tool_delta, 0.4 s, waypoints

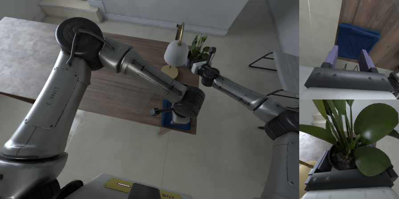R 268 509 464, -22 26 94, 97 0 23, 94. L 117 473 108, -1 100 0, 8 0 100, 57. Base. Camera 572, 0 93 36, 100 0 0

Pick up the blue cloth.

R501500506 L477494512500499508497
